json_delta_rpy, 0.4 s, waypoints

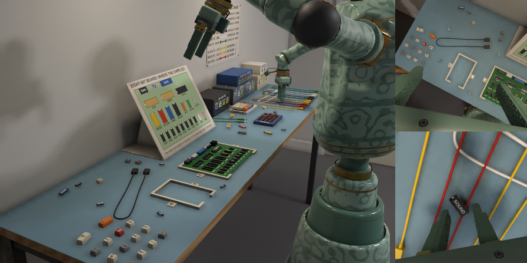R 289 -726 31, 0 0 -100, 34 -94 0, 33. L 490 356 419, 42 11 -90, 2 -99 -11, 110. Base. Camera 233 1349 574, 23 -91 -34, -97 -24 0

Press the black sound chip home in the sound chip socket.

{"right": {"position": {"x": -0.7, "y": -0.7, "z": -4.2}, "rotation": {"roll": -0.1, "pitch": 0.0, "yaw": 0.0}}, "left": {"position": {"x": 0.1, "y": 0.0, "z": 0.0}}, "base": {"forward": 0.0, "left": 0.1, "turn_left": 0.0}}
